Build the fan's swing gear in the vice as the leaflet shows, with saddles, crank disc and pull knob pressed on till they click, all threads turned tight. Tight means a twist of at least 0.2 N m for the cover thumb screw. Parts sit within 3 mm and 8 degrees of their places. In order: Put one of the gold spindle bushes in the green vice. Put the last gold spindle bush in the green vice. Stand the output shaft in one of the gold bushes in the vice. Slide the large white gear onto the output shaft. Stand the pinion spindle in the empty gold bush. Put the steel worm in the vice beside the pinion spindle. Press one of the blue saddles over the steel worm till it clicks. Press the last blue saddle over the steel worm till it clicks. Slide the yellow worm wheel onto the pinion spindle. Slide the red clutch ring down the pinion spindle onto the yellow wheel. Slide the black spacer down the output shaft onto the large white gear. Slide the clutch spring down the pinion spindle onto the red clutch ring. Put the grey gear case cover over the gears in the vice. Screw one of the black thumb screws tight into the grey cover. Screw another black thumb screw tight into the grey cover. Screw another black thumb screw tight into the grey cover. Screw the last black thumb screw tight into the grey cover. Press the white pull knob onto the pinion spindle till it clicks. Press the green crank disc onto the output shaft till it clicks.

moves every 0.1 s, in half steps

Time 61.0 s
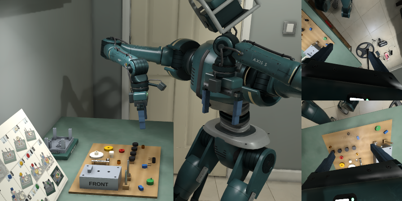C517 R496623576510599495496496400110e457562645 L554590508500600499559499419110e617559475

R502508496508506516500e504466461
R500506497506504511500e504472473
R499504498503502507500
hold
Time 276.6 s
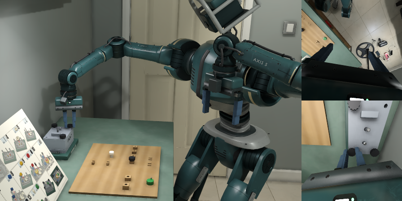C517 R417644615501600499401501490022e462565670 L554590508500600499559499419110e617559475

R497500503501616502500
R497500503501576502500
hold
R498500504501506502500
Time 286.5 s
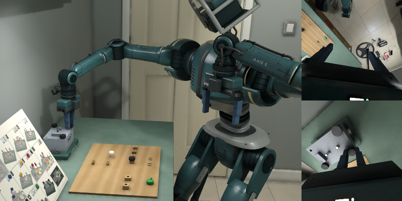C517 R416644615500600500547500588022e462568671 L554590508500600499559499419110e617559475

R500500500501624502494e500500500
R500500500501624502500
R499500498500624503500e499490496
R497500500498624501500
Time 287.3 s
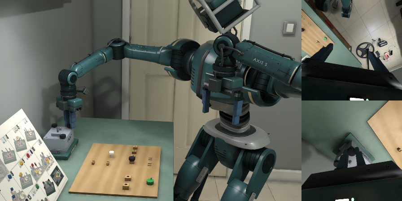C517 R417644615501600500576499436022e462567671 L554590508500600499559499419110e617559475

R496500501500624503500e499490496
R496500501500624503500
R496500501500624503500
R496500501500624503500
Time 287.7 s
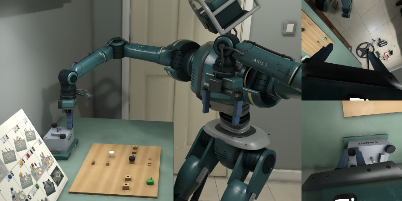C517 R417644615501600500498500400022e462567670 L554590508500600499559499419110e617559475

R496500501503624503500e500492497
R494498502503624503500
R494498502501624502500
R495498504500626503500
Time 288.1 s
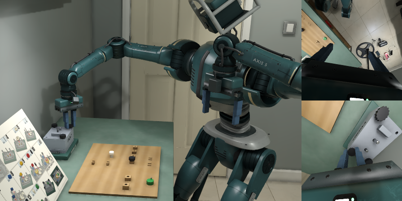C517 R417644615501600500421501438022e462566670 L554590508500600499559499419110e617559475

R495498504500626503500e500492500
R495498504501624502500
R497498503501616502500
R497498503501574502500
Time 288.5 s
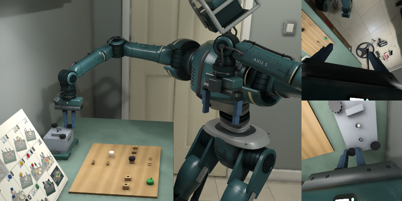C517 R416644615501600500402501521022e462565670 L554590508500600499559499420110e617559475

R498498504501530502500
hold
hold
R498498504501450502510e500496500
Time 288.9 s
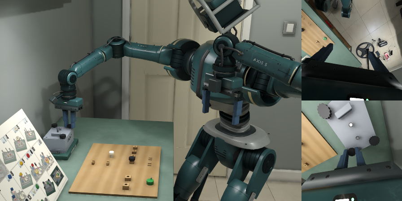C517 R416644615501600499406501534022e462565670 L554590508500600499559499420110e617559475

R498498504501400502505
R497498503501376502500
R500502500502376499500e501504502
R500502500502376499500
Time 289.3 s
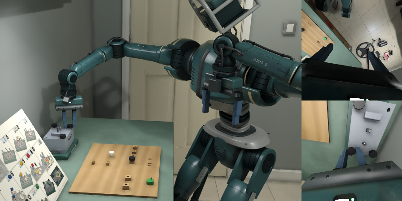C517 R416644615500600500409500458027e462566670 L554590508500600499559499419110e617559475

R500500500502376499500e500502500
R501500502499376498500
R500500500499376498500e500498500
R500500500502376499500
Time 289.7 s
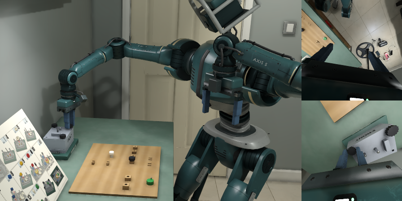C517 R416644616500600500476500403027e462566671 L554590508500600499559499419110e617559475

R500498497502376499500
R502500499502376499500
R498500501500376500500e500500500
R500500500499376498500
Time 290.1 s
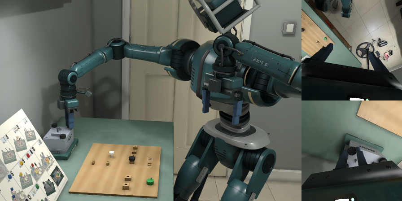C517 R416644615500600500561500421027e462567671 L554590508500600499559499419110e617559475

R500500500499376498500
R500500500502376499500
R500500500502376499500e500502500
R500500500502376499500
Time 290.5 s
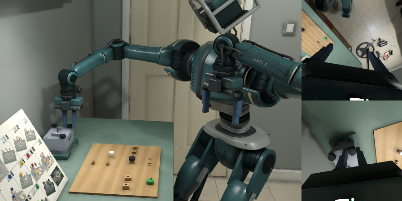C517 R416643615500600500600500498027e462568671 L554590508500600499559499419110e617559475

R500500500500376500500e501496502
R500502500500376500500
R500500500500376500500
R500500500502378499500e500504500
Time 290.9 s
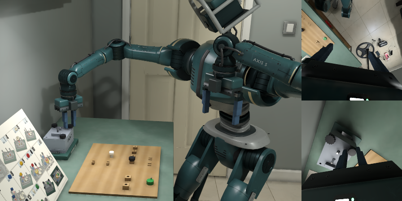C517 R416643615500600500565500576027e462568671 L554590508500600499559499420110e617559475

R500500500500378497500
R500500500499376498500e500498500
R500500500500384500500
R500498500500426500500
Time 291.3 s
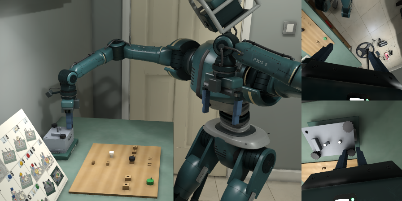C517 R416644615500600500493500600027e462568671 L554590508500600499559499419110e617559475

R500500500500470500500
hold
hold
R500500500500548500473
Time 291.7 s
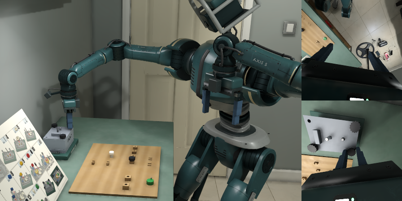C517 R416643615500600500471500596027e462569671 L554590508500600499559499419110e617559475

R500500500500594500500
R498500501500616500500e500492497
R498500501501616502500
R500500500501616502500
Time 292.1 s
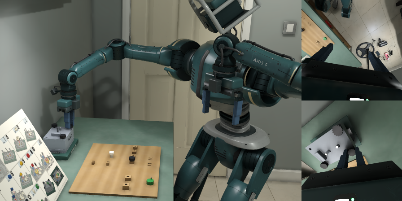C517 R416644615500600500543500590022e462568671 L554590508500600499559499419110e617559475

R500500500500616500500
R500500500498616501500e497496497
R497500500500616503500
R497500500500618503500
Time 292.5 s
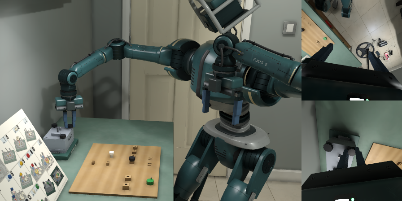C517 R416644615501600500596499529022e462568671 L554590508500600499559499419110e617559475

R497500500500618503500
R497500500500616503500e501496502
R497500500500616503500
R497500500500616503500e499494498
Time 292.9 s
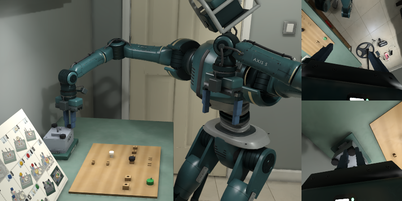C517 R417644615501600500585499448022e462568671 L554590508500600499559499419110e617559475

R497500500500616503500
R496500501501616504500
R496500501503618503500e502494499
R496500501501618502500
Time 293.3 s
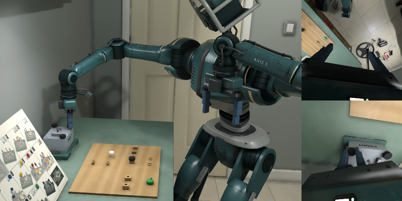C517 R417644615501600499519499402022e462567671 L554590508500600499559499419110e617559475

R496500501501616502500
R496500501501616502500e498492494
R496500501501618502500
R494500502503618503500
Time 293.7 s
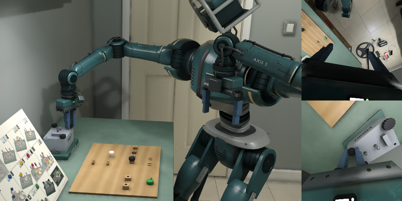C517 R417644615501600499440500420022e462566670 L554590508500600499559499419110e617559475

R495500504501610502500
R498500501501572502500
R499500498500530500500
R499500498500508500500
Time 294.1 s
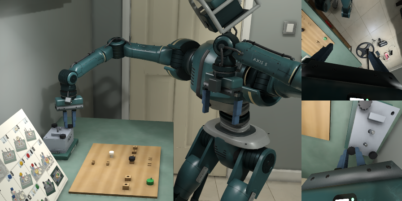C517 R416644616500600501408500460022e462566670 L554590508500600499559499419110e617559475

hold
R499500498498502501510
R499500498498502501507
hold
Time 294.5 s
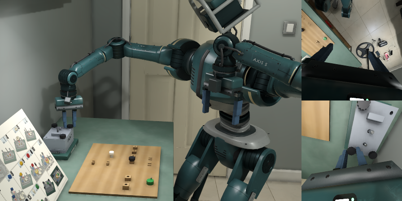C517 R416644615500600500408500461029e462566670 L554590508500600499559499419110e617559475

hold
hold
hold
R512476493500492500500e501484502
R526456481500484500500
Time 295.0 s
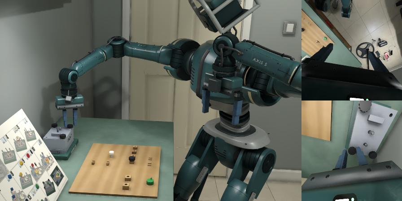C517 R418641614500600500409500458029e462565671 L554590508500600499559499419110e617559475

R555462463500468500500
R581486447502452499500
R594498439502444499500
R596500437500442500500
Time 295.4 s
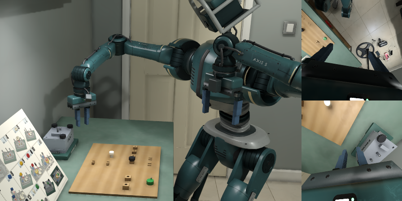C517 R434637604499600500428500431029e463563671 L554590508500600499559499419110e617559475

R596500440499442498500e491490474
R594500439499442498500e490484469
R596500437500444497500
R597500439500444497500
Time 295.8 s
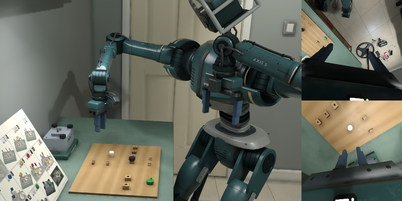C517 R452637593499600500458500409029e461560665 L554590508500600499559499419110e617559475

R596500440499444498500
R593502440500442500500
R593506440500444500500e488490422
R588514444499448498500e491494422
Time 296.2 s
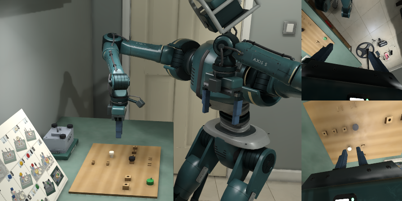C517 R475638580499600500503500400029e458559651 L554590508500600499559499419110e617559475

R571534455499458498500
R552554468499470498500
R527562483500484500500
R511556494500492500500
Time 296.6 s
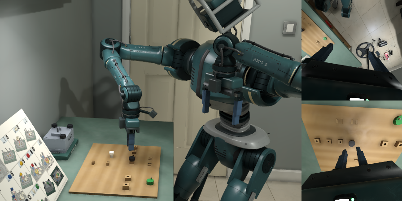C517 R484647574500600500521500402029e457563638 L554590508500600499559499419110e617559475

R502534499
hold
hold
hold
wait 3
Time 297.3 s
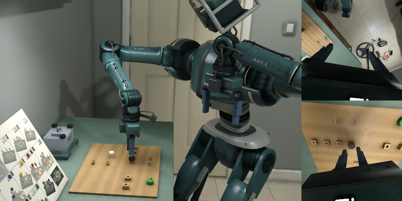C517 R484652574500600500522500403029e457566637 L554590508500600499559499419110e617559475

R500518500500500500506
R500534500
R500540500e500516487
R500536500
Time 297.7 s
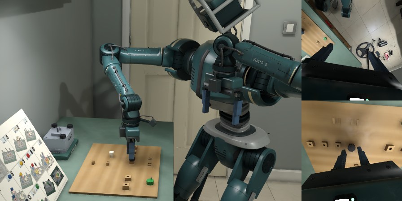C517 R484657574500600500522500403035e457569635 L554590508500600499559499419110e617559475

R500522500
hold
hold
hold
R500500500500500500465
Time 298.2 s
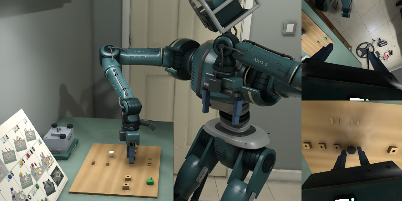C517 R484660574500600500522500403035e457570634 L554590508500600499559499419110e617559475

hold
hold
hold
hold
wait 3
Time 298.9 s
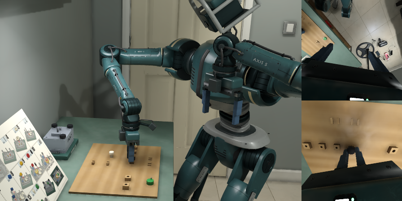C517 R484660574500600500522500403022e457570634 L554590508500600499559499419110e617559475

R500478500
R500454500
R500424500
R496406501
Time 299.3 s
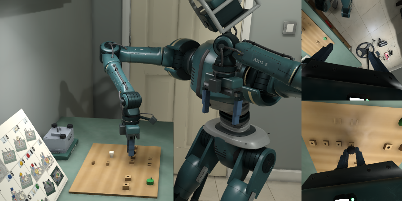C517 R484654574500600500522500403022e457566637 L554590508500600499559499419110e617559475

R477404503502490499500e505448532
R454416507502478499500e506458539
R425446509500464500500e506476542
R403476514500454500500
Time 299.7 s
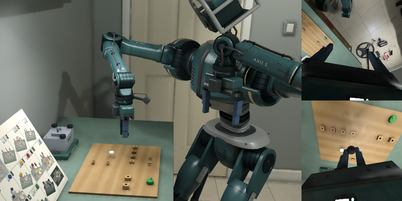C517 R475634575500600500537500407022e458557645 L554590508500600499559499419110e617559475

R393496517500450500500
R393500517500448500500
R395500516501448502500
R395500516501446502500
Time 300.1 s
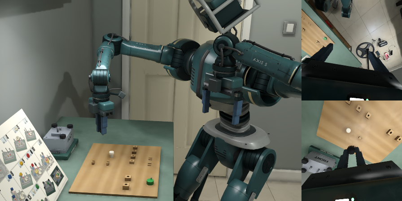C517 R453633578501600500568499426022e458560651 L554590508500600499559499419110e617559475

R393500517501446502500
R393502517500448503500e497508490
R392500516500448503500
R393500515501446502500
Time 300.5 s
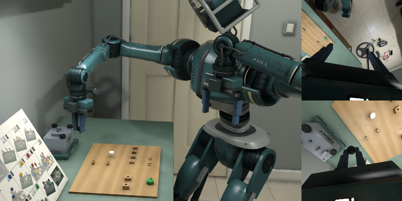C517 R433633581500600500588500452022e457562649 L554590508500600499559499419110e617559475

R393500515500446500500
R395500516501448502500
R396502515500450503500
R404506511500452503500
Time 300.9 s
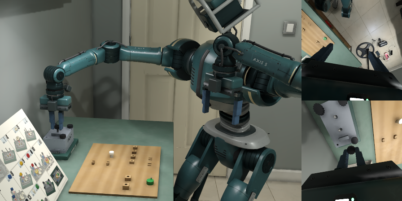C517 R408633584501600499600499492022e457567640 L554590508500600499559499419110e617559475

R429520508501464502500
R463534505501480502500
R486528501500490503500
R494512499
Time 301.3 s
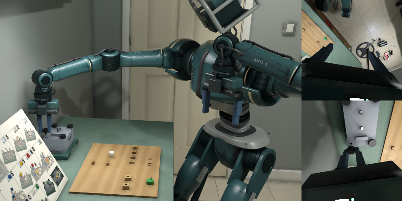C517 R398639585500600499600500510022e458573631 L554590508500600499559499419110e617559475

hold
hold
hold
R502500499
hold
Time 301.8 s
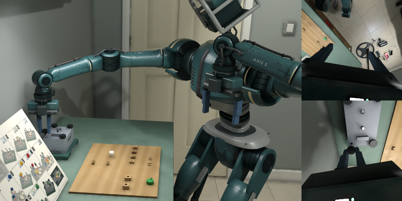C517 R398639585500600499599500510022e458573631 L554590508500600499559499419110e617559475

hold
hold
R501508507
R501516514
R503518513497500500500
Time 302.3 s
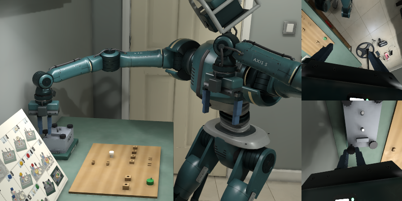C517 R398640587500600499599500510022e457573632 L554590508500600499559499419110e617559475

R501516504
R500514500
R500514497
R500508500
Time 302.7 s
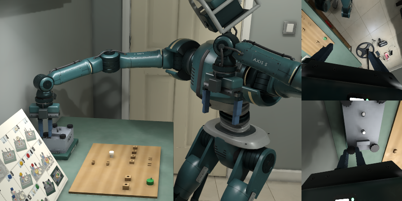C517 R399643587500600498599500510022e457575633 L554590508500600499559499419110e617559475

hold
hold
R498502501500550500505e499496496
R497502503502600499500
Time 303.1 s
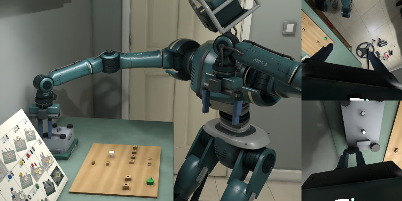C517 R398644587500600498600500498022e457575633 L554590508500600499559499419110e617559475

R495502504502624499500
R495502507500624500500e499496493
R495502507500624500500e501494492
R496502508500624500500
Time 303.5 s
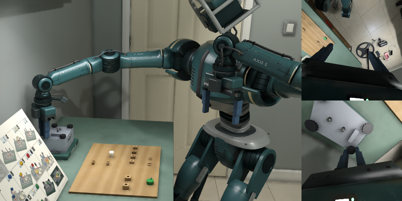C517 R397644588499600499562499421022e458574630 L554590508500600499559499419110e617559475

R498502510500624500500
R498502510500624500500
R500500510500624500500e498498504
R500500510500616500500e500490503
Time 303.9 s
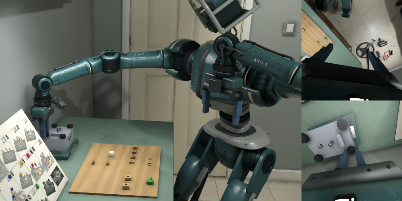C517 R397644589500600500478500403022e458574631 L554590508500600499559499420110e617559475

R501500507500574500500e498492501
R499500506500530500500
hold
hold
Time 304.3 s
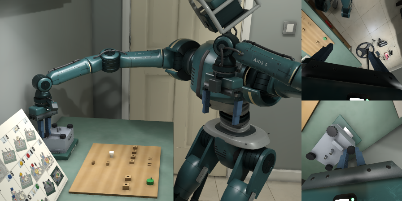C517 R397644589500600500447500415022e458573631 L554590508500600499559499420110e617559475

R498500501500450500510
R496500498500400500505
R497500497502376499500
R499500493502376499500
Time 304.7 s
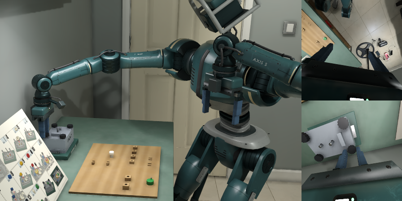C517 R396644589500600500500500400028e458575630 L554590508500600499559499419110e617559475

R502500493502376499500e501502494
R503500495502376499500
R505500496502376499500
R505500496502376499500e500494503
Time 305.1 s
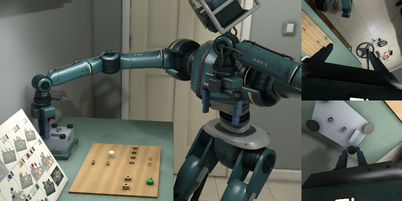C517 R397644588500600500578500437027e458575630 L554590508500600499559499419110e617559475

R506500498502376499500
R506500498500384497500
R504502499500426497500
R502500499500470500500
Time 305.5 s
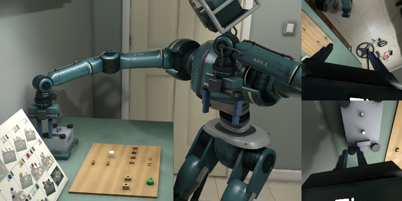C517 R398644587501600500600499508027e458575631 L554590508500600499559499419110e617559475

hold
hold
R496500501500552500491
R494500502498600501500
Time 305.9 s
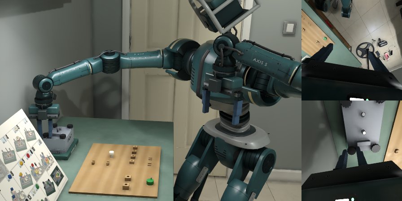C517 R398644587500600500600500498025e458575631 L554590508500600499559499419110e617559475

R494500502498622501500e500494490
R491500502500624503500
R493500503500626503500
R491500505500624503494
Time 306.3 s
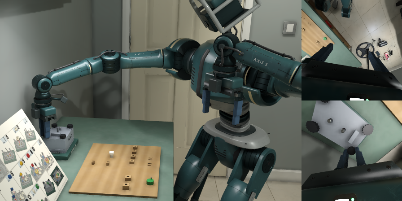C517 R398644588501600500562500421022e458575630 L554590508500600499559499419110e617559475

R492500506500624503500
R494500508500626503500
R495500509500626503500e499492511
R495500509501616504500e499486508
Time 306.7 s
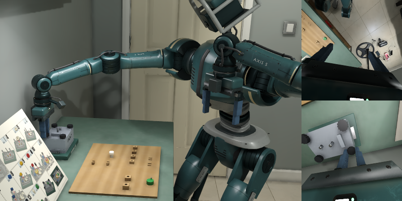C517 R397644589501600500478500402022e458575630 L554590508500600499559499420110e617559475

R496500508501576504500
hold
hold
hold
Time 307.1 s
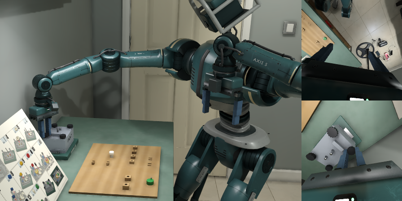C517 R397644589501600500447500415022e457573631 L554590508500600499559499419110e617559475

R494500502501452502510
R493500501500402500505
R496500495502378499500
R501500492502376499500
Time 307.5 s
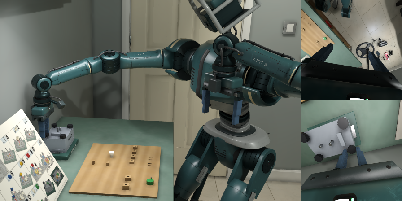C517 R396644589500600500500500400027e458575630 L554590508500600499559499419110e617559475

R504500492502376499500e502500496
R503500495502376499500e502494499
R503500495500376500500
R506500495500376500500
